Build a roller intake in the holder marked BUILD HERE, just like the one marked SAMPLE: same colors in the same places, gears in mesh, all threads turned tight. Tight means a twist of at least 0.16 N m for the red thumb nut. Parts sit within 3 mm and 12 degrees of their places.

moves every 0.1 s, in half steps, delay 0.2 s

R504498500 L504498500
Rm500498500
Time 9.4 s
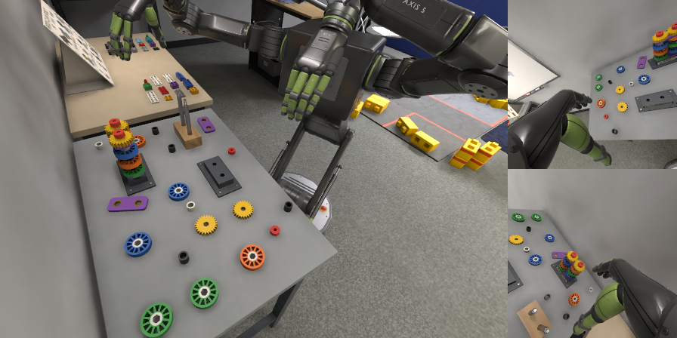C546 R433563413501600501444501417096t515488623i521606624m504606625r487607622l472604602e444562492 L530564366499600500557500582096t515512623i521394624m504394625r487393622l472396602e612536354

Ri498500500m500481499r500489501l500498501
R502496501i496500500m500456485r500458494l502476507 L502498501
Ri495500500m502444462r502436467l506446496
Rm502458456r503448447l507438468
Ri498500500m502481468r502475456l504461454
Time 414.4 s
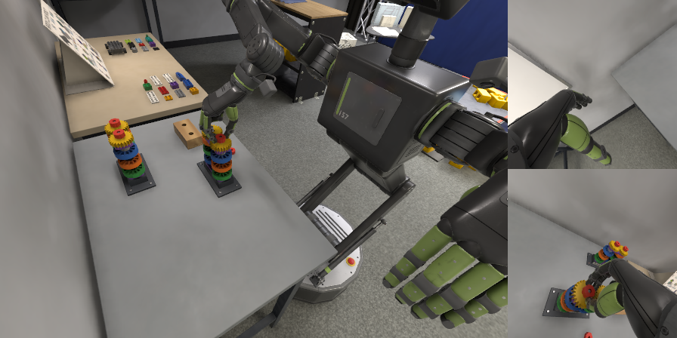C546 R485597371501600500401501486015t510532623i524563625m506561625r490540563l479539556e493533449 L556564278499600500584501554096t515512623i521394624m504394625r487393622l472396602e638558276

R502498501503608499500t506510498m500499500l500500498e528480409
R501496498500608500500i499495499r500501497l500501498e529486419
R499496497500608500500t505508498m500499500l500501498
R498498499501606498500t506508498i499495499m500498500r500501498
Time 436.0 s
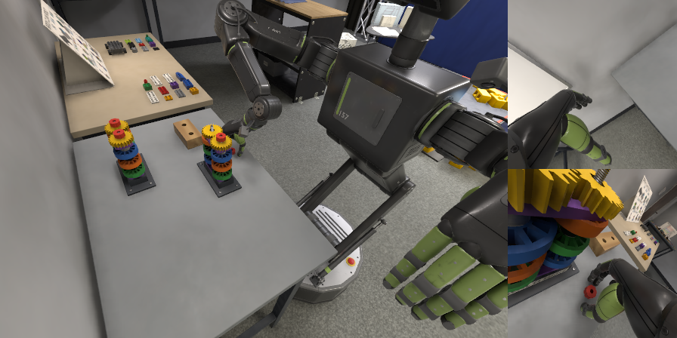C546 R491638404500600501411500545041t515518624i524575625m506575626r490541565l478539559e486551452 L556564278499600500584501554096t515512623i521394624m504394625r487393622l472396602e638558276

Rt500504500i500496500m500496500
Rt500504500i500496500m500496500
Ri500496500m500496500
Rt500504500i500496500m500496500
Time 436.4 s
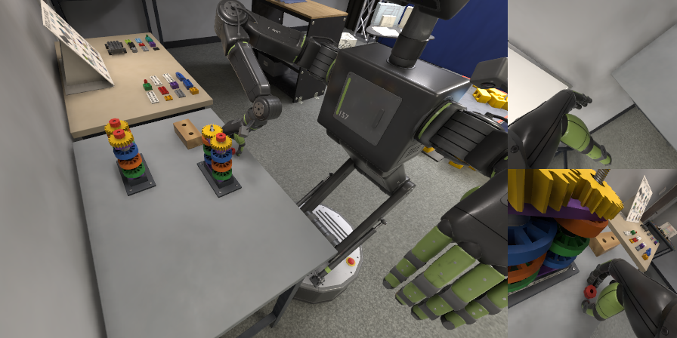C546 R491638404500600501411500545031t515523624i524570625m506569625r490541565l478539559e486551452 L556564278499600500584501554096t515512623i521394624m504394625r487393622l472396602e638558276

Rt500504500i500496500m500496500
Rt500504500i500496500m500496500
Rt499500500i500496500m500501500
Ri500496500m500501500
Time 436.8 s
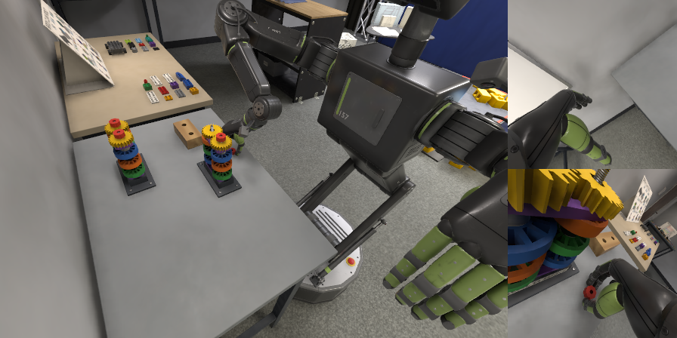C546 R491638404500600501411500545022t516528624i524565625m506564625r490541565l478539559e486551452 L556564278499600500584501554096t515512623i521394624m504394625r487393622l472396602e638558276

Ri500495500
Rt501506499i499499500m500497500
Rt501509498i499499499m500496499r500500498l501500498
Rt501507499r500500497
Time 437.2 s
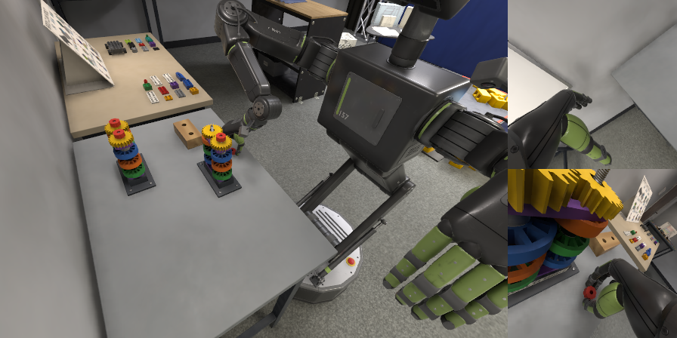C546 R491638404500600501411500545021t515527625i524561626m506564625r490541565l478539559e486551452 L556564278499600500584501554096t515512623i521394624m504394625r487393622l472396602e638558276

Rt500506499i500497499m500496499l501500497
Rt500506498m500495498r500500497
Rt500507498r500500497l500500498
Rl500500498
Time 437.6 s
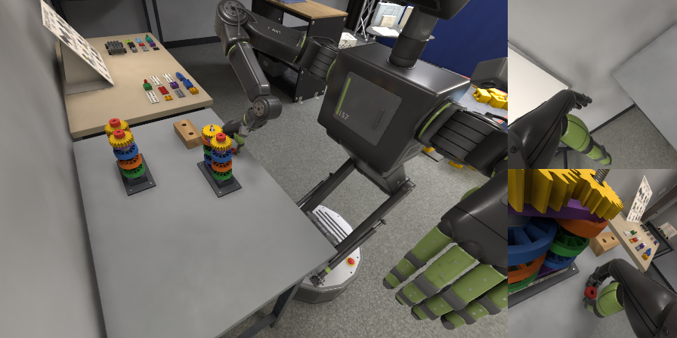C546 R491638404500600501411500545018t515530624i523561625m506564625r490541563l479539557e486551452 L556564278499600500584501554096t515512623i521394624m504394625r487393622l472396602e638558276

Rr500500497l500500498
hold
Rr500501497l500501498
hold
hold
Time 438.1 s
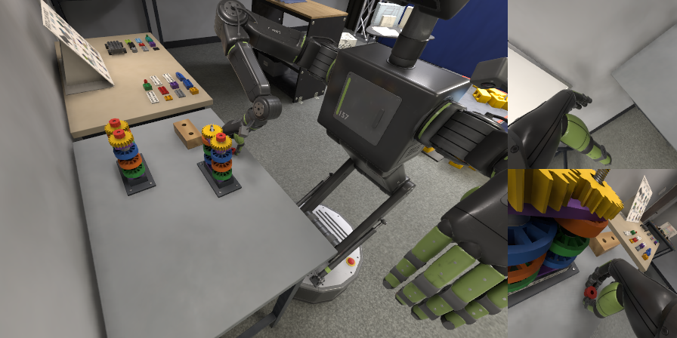C546 R491638404500600501411500545017t515530624i524561625m506563625r490541559l479540553e486551452 L556564278499600500584501554096t515512623i521394624m504394625r487393622l472396602e638558276

Rt499507498l501499501
Rl501499501
hold
Rl501499501
Rt501507498
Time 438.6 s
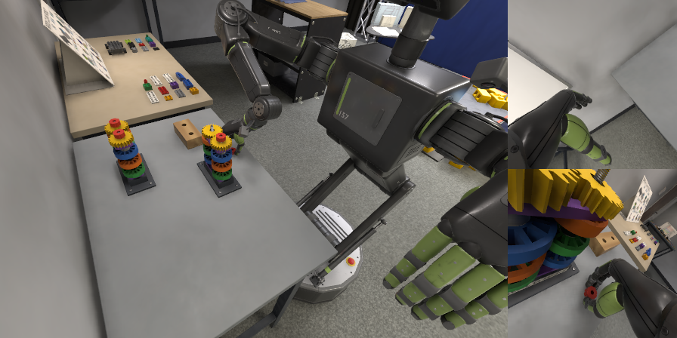C546 R491638404500600501411500545017t515530624i524560625m506563625r490541557l479540553e486551452 L556564278499600500584501554096t515512623i521394624m504394625r487393622l472396602e638558276

hold
hold
hold
hold
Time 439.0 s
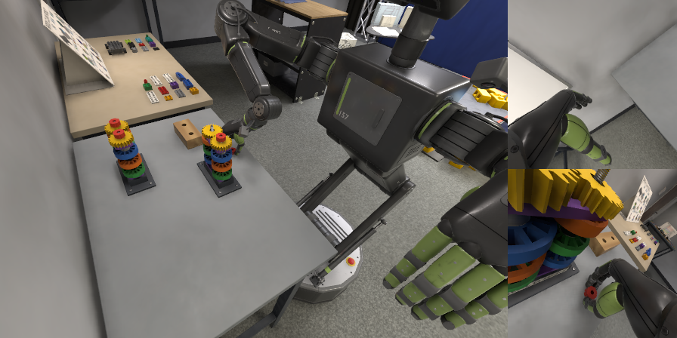C546 R491638404500600501411500545017t515530624i524560625m506563625r490541557l479539554e486551452 L556564278499600500584501554096t515512623i521394624m504394625r487393622l472396602e638558276

R501478503499498502500
R501452503499496502500
R500426500500492500500
R498410499500488500500e526448537
R497402493500486500500e531446538
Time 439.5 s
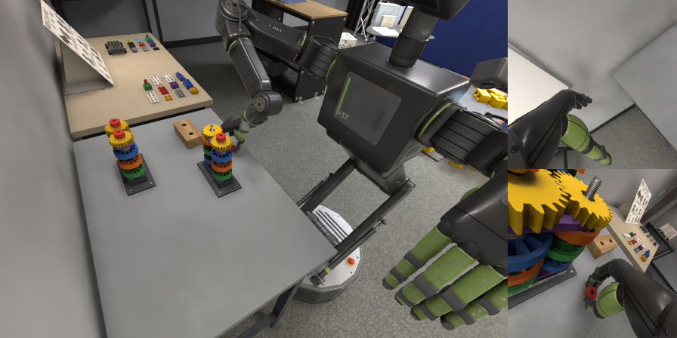C546 R491633404499600501410499544017t515530624i524561625m506563625r490541557l479539554e487548454 L555564278499600500584501554096t515512623i521394624m504394625r487393622l472396602e638558276

R494398487500486500500e530454535
R489400479500486500500e528460524
R483404471500486500500e524462510
R477416458500486500500
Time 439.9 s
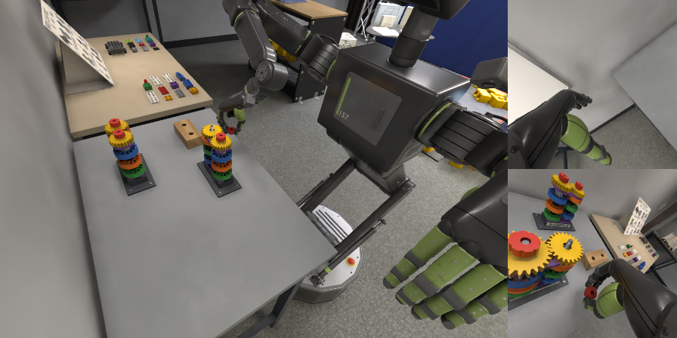C546 R490612402499600500406499535017t515530624i524560625m506563625r490541557l479539554e493538462 L556564278499600500584501554096t515512623i521394624m504394625r487393622l472396602e638558276

R475430449500486500500
R475452452500490500500
R480472460500492500500
R486488473
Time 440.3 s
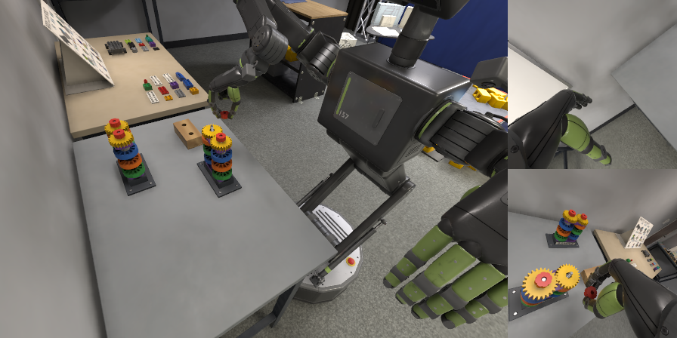C546 R485594393500600501403500524017t515530624i524560625m506563625r490541557l479539554e497530461 L556564278499600500584501554096t515512623i521394624m504394625r487393622l472396602e638558276

R491494488
R497498498
hold
hold
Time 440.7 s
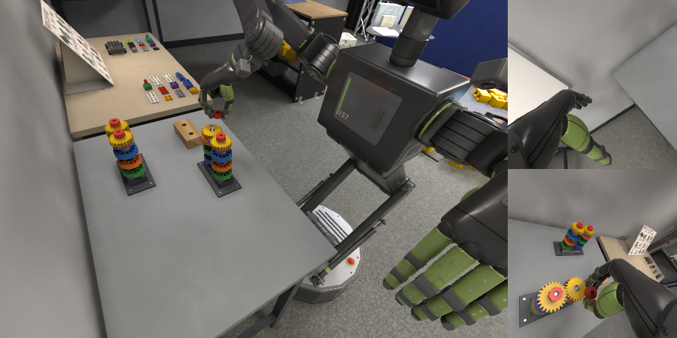C546 R482590386500600501402500521017t515530624i524560625m506563625r490541557l479539554e497529457 L555564278499600500584501554096t515512623i521394624m504394625r487393622l472396602e638558276

R501498503
hold
hold
R501498503500498500500
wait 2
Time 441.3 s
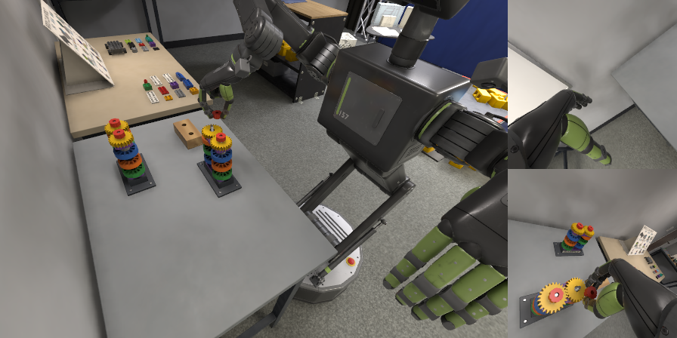C546 R481590386500600501402500521017t515530624i524560625m506563625r490541557l479539554e497529457 L556564278499600500584501554096t515512623i521394624m504394625r487393622l472396602e638558276

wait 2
R494502491
R485506482500498500500
R483512482
R488516488
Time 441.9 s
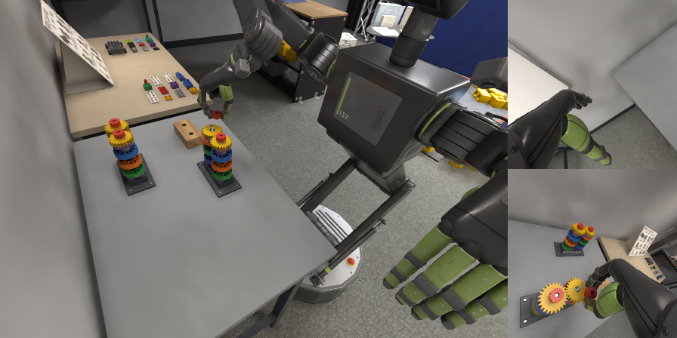C546 R481591385500600501402500520017t515530624i524560625m506563625r490541557l479539554e497530456 L556564278499600500584501554096t515512623i521394624m504394625r487393622l472396602e638558276

R495510497
hold
R502498504
hold
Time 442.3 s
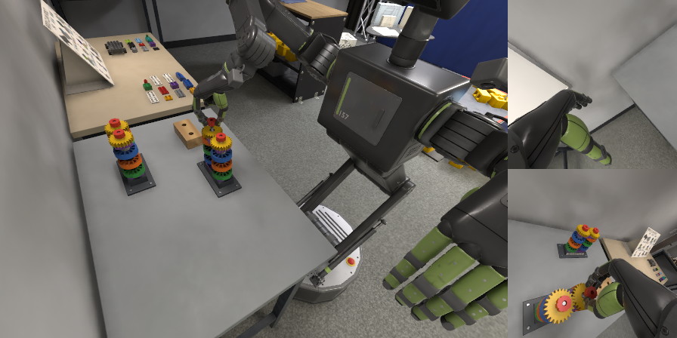C546 R478594382500600501402500519017t515530624i524560625m506563625r490541557l479539554e495531453 L555564278499600500584501554096t515512623i521394624m504394625r487393622l472396602e638558276

hold
R499502502499498502500
R502504501499496502500
R502504504
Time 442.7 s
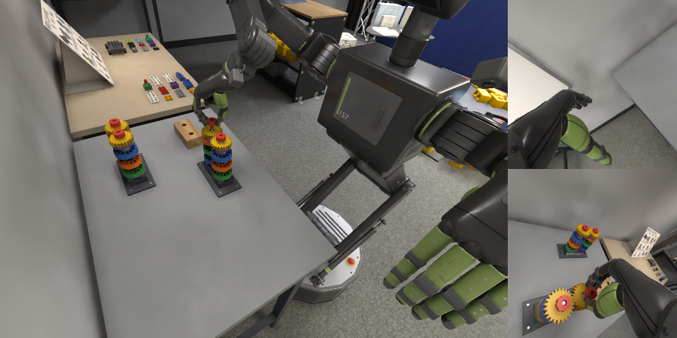C546 R478594382500600501402500519017t515530624i524560625m506563625r490541557l479539554e495531453 L556564278499600500584501554096t515512623i521394624m504394625r487393622l472396602e638558276

R501504503
R501506503
R501504503
R501504503
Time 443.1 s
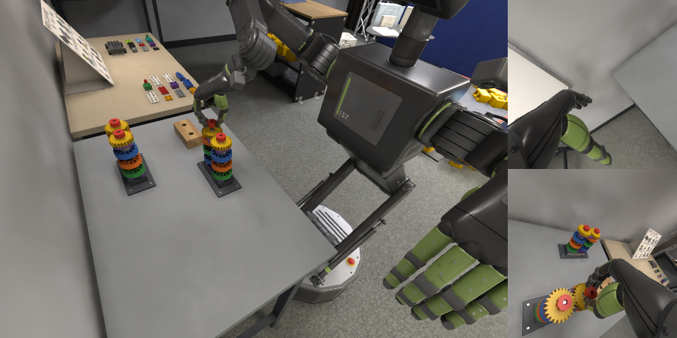C546 R478595382499600501402499517017t515530624i524560625m506563625r490541557l479539554e495532453 L556564278499600500584501554096t515512623i521394624m504394625r487393622l472396602e638558276

R501504503
hold
hold
hold
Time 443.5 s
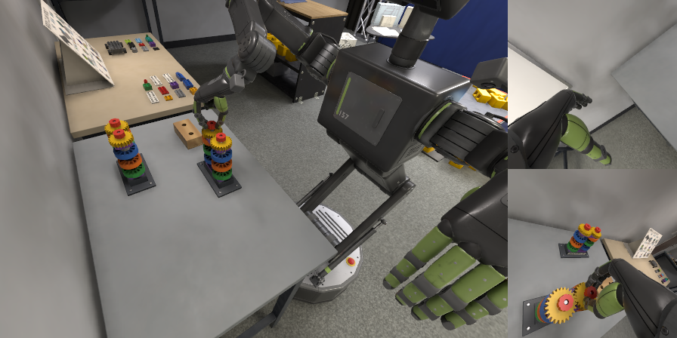C546 R478596382499600501402499517017t515530624i524560625m506563625r490541557l479539554e494532453 L556564278499600500584501554096t515512623i521394624m504394625r487393622l472396602e638558276

hold
R501500503
R502500504
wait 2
R501500503
hold
R501500503500508500500t500503500i500499500m500499500r500499508l500500505
R501500503500522500500t500507499i499497499m500497499r500499506l500501504e505490477
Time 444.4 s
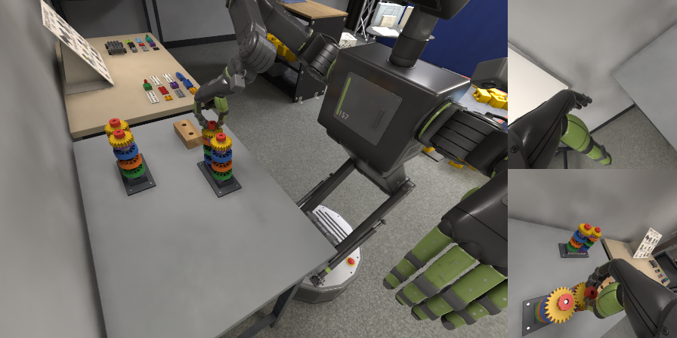C546 R478596382499600501402499517017t515530624i524560625m506563625r490541557l479539554e494532453 L556564278499600500584501554096t515512623i521394624m504394625r487393622l472396602e638558276

R501500503498542499500t501512497i499495499m500494498r499500502l500502500
R501502503498560499500t502513496r500500497l501500497
R499502502500574500500m500493497r500500497l500500498
R499502502500586500500i499495498r500501497l500500498e505496430
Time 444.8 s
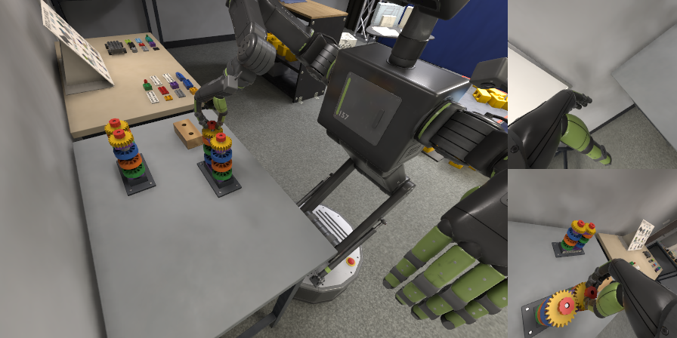C546 R478596382499600500406499534017t514530624i524560625m506563625r490540563l479540557e495531449 L556564278499600500584501554096t515512623i521394624m504394625r487393622l472396602e638558276

R499502502500592500500t502512497r500501497l500500498e514486431
R500502504500592500500m499493498l500501498e513492440
R500502504500592500500
R500504504498592499500r499501498l500501498
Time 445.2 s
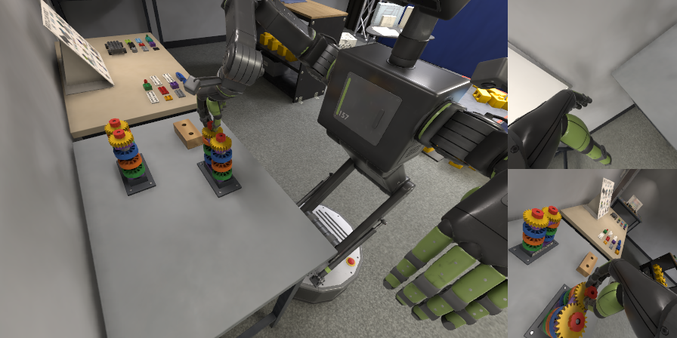C546 R478597382499600501443499582016t515530624i524559625m507563625r490541559l479540554e497529435 L556564278499600500584501554096t515512623i521394624m504394625r487393622l472396602e638558276

R500504504498592499500
R500504504500592500500e493520481
R501504503500572500500
R501504503500536500500
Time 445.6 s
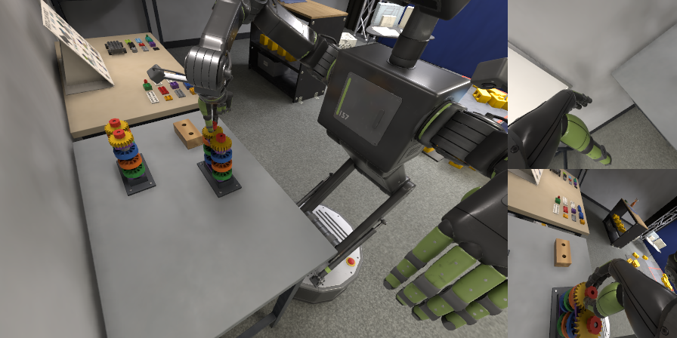C546 R478597383500600501509499600016t515530624i524560625m506563625r490542556l478541552e496532427 L556564278499600500584501554096t515512623i521394624m504394625r487393622l472396602e638558276

hold
hold
R501498503
hold
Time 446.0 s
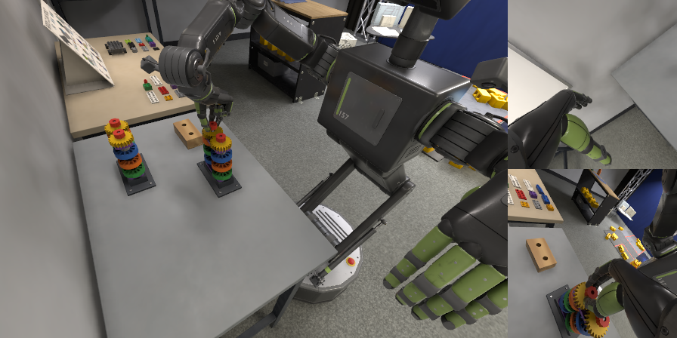C546 R478597383500600501541499591016t515530624i523560625m506563625r490542556l478541551e495534426 L556564278499600500584501554096t515512623i521394624m504394625r487393622l472396602e638558276

hold
hold
R501498503
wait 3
Rr500501500l500501500
R501502503500496500500t501506499i500498500m500497499
R499506502499486502500t500499500i500501500m500501500r500499500l500499500
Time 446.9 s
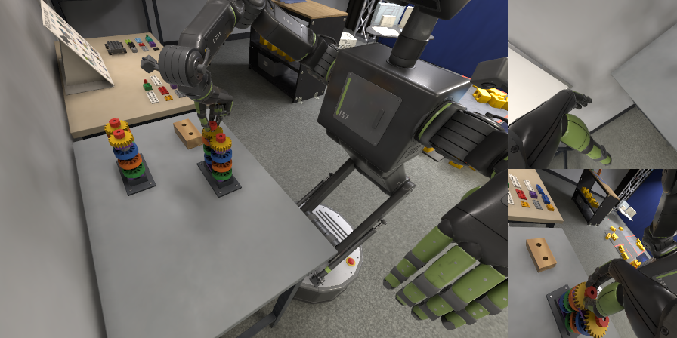C546 R478596383500600501541499591016t515530624i524560625m506563625r490542556l478541551e496534426 L556564278499600500584501554096t515512623i521394624m504394625r487393622l472396602e638558276

R500506500499458502500t500498500i500502500m500503500r500499500l500499500
R500504500500428500500t500496500i500504500m500505500
R500500500501408498500t500496500i500504500
R502498501500398500500e508476529
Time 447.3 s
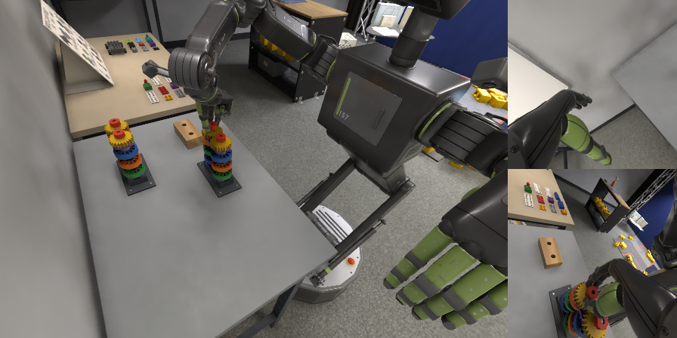C546 R478598382499600501519500598020t515528624i524562625m506565625r490541556l478540551e496533426 L556564278499600500584501554096t515512623i521394624m504394625r487393622l472396602e638558276

R503498502500394500500t500499500i500504500r500499502l501499503
R504496500500392500500r500499506
R502498501500392500500r500500505l501498504e500490566
R502498501500394500500i500501500r500500503l501500505
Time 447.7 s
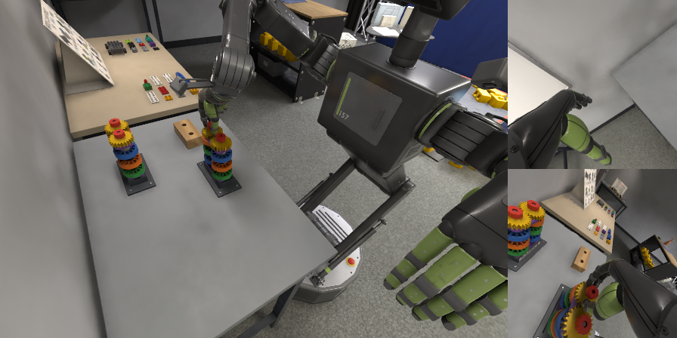C546 R478598382500600500445499583027t515525624i524566625m506568625r490541557l478540553e497529432 L556564278499600500584501554096t515512623i521394624m504394625r487393622l472396602e638558276

R503498502502394501500i500501500r500500502
R503498502502394501500r500500502
R505500503500394500500r500500502l500500502e499534605
R504500505500394500500r500500502
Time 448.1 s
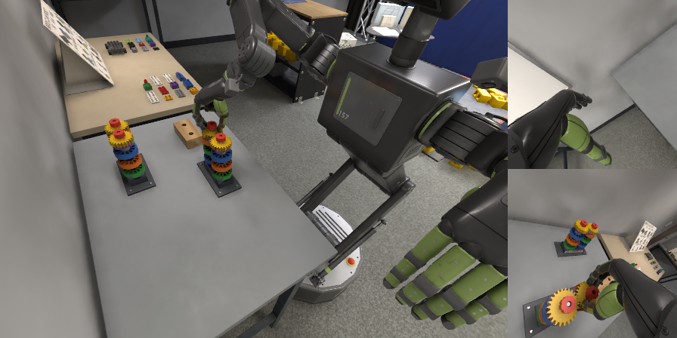C546 R478598382499600501401499516028t515525624i524568625m506568625r490540562l479539558e496529449 L556564278499600500584501554096t515512623i521394624m504394625r487393622l472396602e638558276

R504498505500396500500r500500502
R502498504501400498500r500500502
R500500504501408498500e507544561
R500500504499414497500
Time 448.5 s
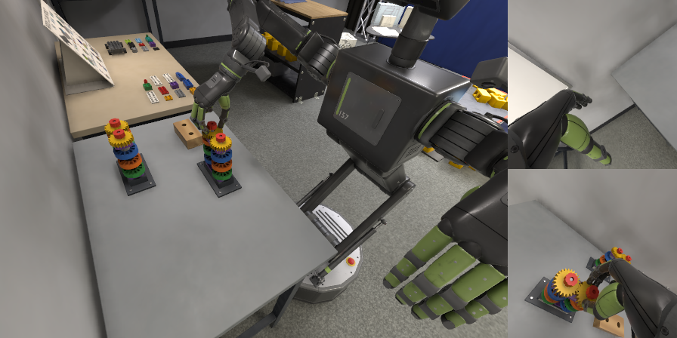C546 R479598382499600501420500441028t515525624i524568625m506568625r490540565l478539559e496539471 L556564278499600500584501554096t515512623i521394624m504394625r487393622l472396602e638558276

R501498503498428499500
R499498502498460499500
hold
hold
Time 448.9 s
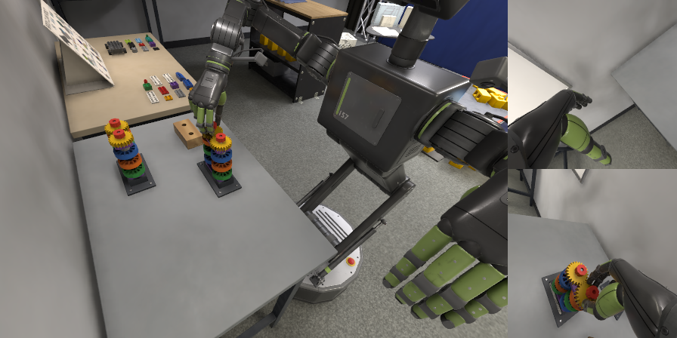C546 R479598382499600501466500406028t515525624i524568625m506568625r490540566l478539559e496548481 L555564278499600500584501554096t515512623i521394624m504394625r487393622l472396602e638558276

R501498503500504500500t500502500i500498500m500498500
R501498503500506500500t500505500i500496500m500495500
R502498501500510500500
R502500501500516500500t500504500i500496500m500495500
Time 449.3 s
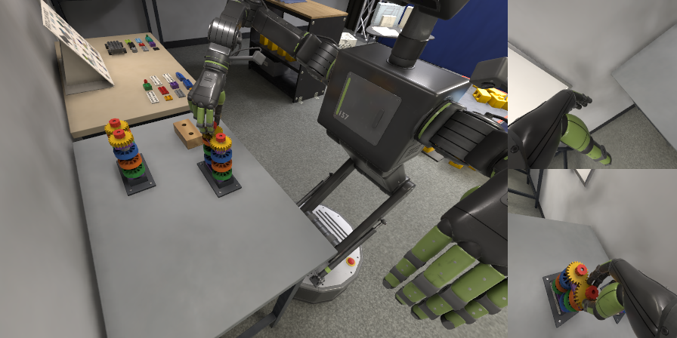C546 R479598382499600501466500406026t515526624i524567625m506567625r490540566l478539559e496549481 L556564278499600500584501554096t515512623i521394624m504394625r487393622l472396602e638558276

R502500501500540500500t500499500i500496500m501500500
R502498501500568500500i500496500
R500498500500586500500i500496500
R498498499500594500500i500495500e487464438
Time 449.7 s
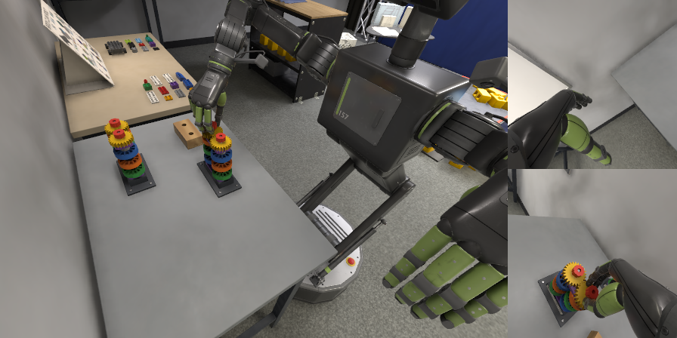C546 R479598382500600501445501416020t515528625i524562625m507565626r490540566l478539559e496547480 L555564278499600500584501554096t515512623i521394624m504394625r487393622l472396602e638558276

R498496499497600501500t500503500i499500500m499498500
R498498499497604501500t500508498i499499499m499496498r500500499l501500499e494450403
R497498501500606500500t501512497i499497498m499494498r500500497l501500497
R499498502500608500500t502513496i499495498m500493497e508456392
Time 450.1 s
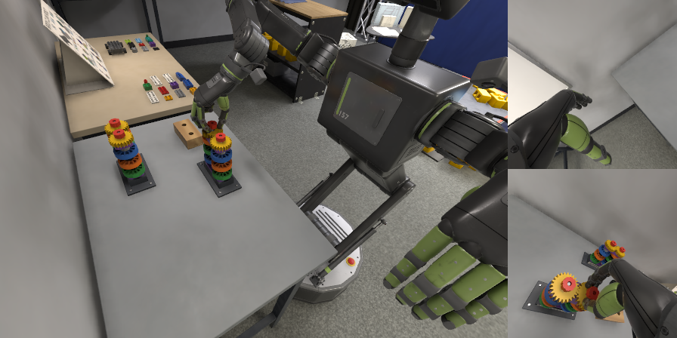C546 R479598382500600500404500474019t515528624i524559625m507565626r490540566l478539559e494539468 L556564278499600500584501554096t515512623i521394624m504394625r487393622l472396602e638558276

R499496502500608500500r500500497
R500496504500608500500t501511497r500500497l501500498e510482407
R500496504500606500500l501500498
R500496504500606500500r500500497l500500498
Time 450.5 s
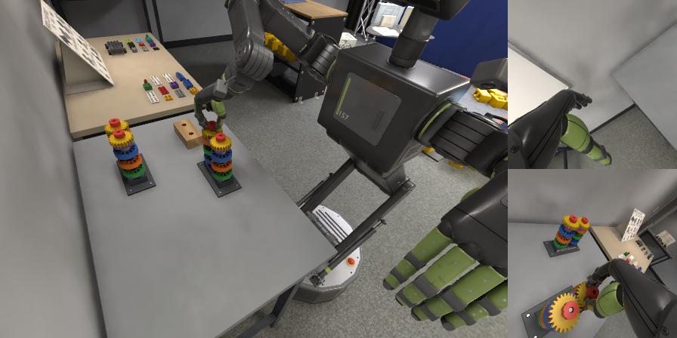C546 R478598382500600501415500552016t515531624i523559625m507564625r490540562l479539557e495530445 L556564278499600500584501554096t515512623i521394624m504394625r487393622l472396602e638558276

R499496506499606502500l500500498
R499496506499606502500r500501497l500500498
R501496506498606499500e496518469
R501496506498604499500r500501498l500501498
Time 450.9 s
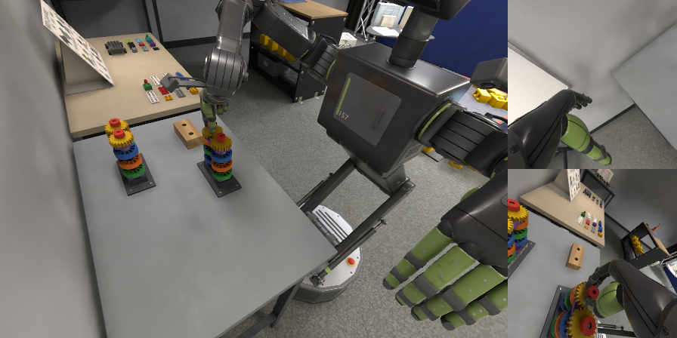C546 R478598382499600501479499598016t515531624i523559625m507564625r490540559l479539554e496531431 L555564278499600500584501554096t515512623i521394624m504394625r487393622l472396602e638558276

R501496506499574502500
R501496506500532500500
Rr499501499l500501499
hold
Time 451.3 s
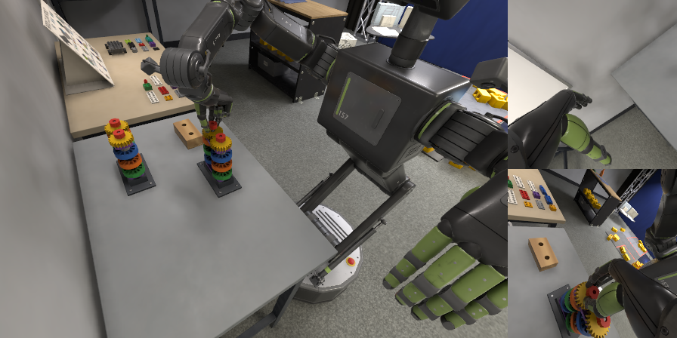C546 R478597383499600501541499591016t515531624i523559625m507564625r490541557l479540552e495535426 L555564278499600500584501554096t515512623i521394624m504394625r487393622l472396602e638558276

hold
R502496501499494502500t501510498r500501499l500501500
R502496501499486502500t500504499i500498499m500497499
R502496501500458500500t500499500i500501500m500501500r500499500l500499500
R500498500500428500500t500497500i500503500m500503500r500499501l500499500
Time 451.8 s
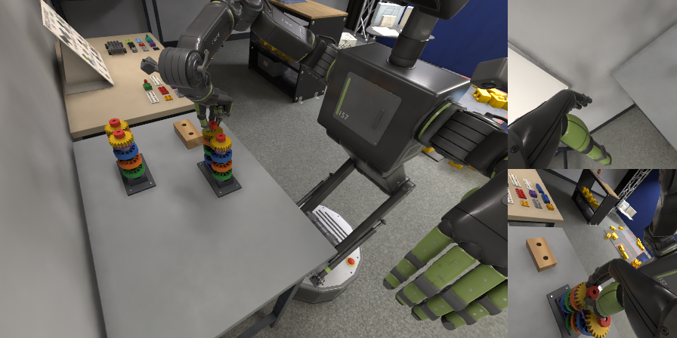C546 R478597383499600501540499591016t515531624i523559625m507564625r490542556l478541551e494535427 L556564278499600500584501554096t515512623i521394624m504394625r487393622l472396602e639558276

R500498500500408500500t500496500i500504500m500504500e509480515
R502498501500398500500
R502498501500392500500t500499500i500502500
R502498501500392500500t500499500i500504501r500500503l501499502e503482553
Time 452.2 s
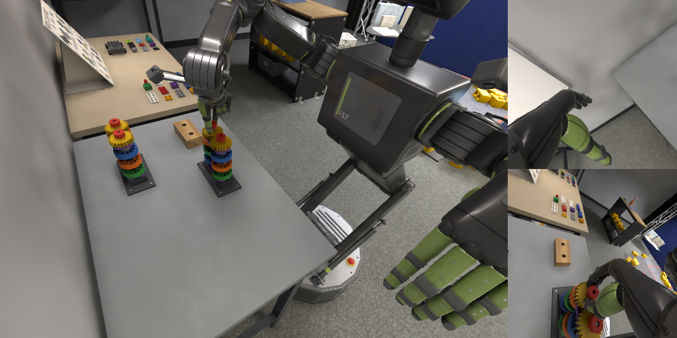C546 R478597382499600500493500600022t515528624i523562625m507567625r490541557l478541551e496533428 L556564278499600500584501554096t515512623i521394624m504394625r487393622l472396602e638558276

R502498501502394501500i500504501r500499504l501499505
R504498500502394501500
R504498500501392498500i500502500r500499505
R503498502501392498500r500500504l500500502e498520599
